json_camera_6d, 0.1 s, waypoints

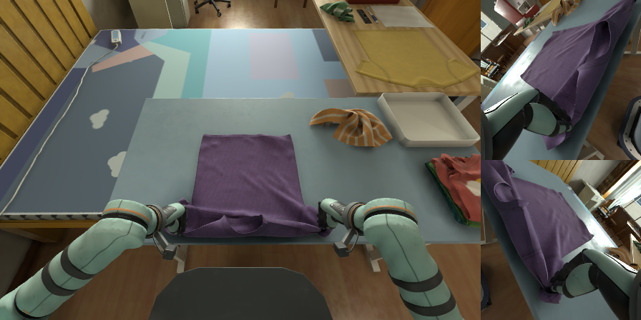R 212 164 555, 0 68 74, -31 -70 64, 0, tips 11 32 105, 18 39 104, 2 41 106. L -154 177 549, -1 72 69, -33 65 -68, 0, tips 13 -32 105, 18 -43 105, 4 -40 106. Base. Head 0 50. Camera 1371, 0 -55 -83
{"right": {"position": [0.212, 0.164, 0.555], "rotation": [-0.951, 0.228, -0.210, -0.310, -0.700, 0.644], "gripper": 0.000, "thumb": [0.011, 0.032, 0.105], "index": [0.018, 0.039, 0.104], "middle": [0.002, 0.041, 0.106]}, "left": {"position": [-0.154, 0.177, 0.549], "rotation": [0.943, 0.233, -0.236, -0.332, 0.650, -0.684], "gripper": 0.000, "thumb": [0.013, -0.032, 0.105], "index": [0.018, -0.043, 0.105], "middle": [0.004, -0.040, 0.106]}, "base": [0.000, 0.000, 0.000], "head": [0.001, 0.874]}

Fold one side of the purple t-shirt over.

{"right": {"position": [0.212, 0.174, 0.562], "rotation": [-0.944, 0.238, -0.228, -0.329, -0.687, 0.648], "gripper": 0.000, "thumb": [0.016, 0.063, 0.089], "index": [0.015, 0.020, 0.095], "middle": [0.005, 0.030, 0.099]}, "left": {"position": [-0.153, 0.185, 0.556], "rotation": [0.937, 0.237, -0.255, -0.348, 0.633, -0.691], "gripper": 0.000, "thumb": [0.017, -0.064, 0.088], "index": [0.015, -0.024, 0.095], "middle": [0.004, -0.028, 0.098]}, "base": [0.000, 0.001, 0.000], "head": [0.003, 0.871]}
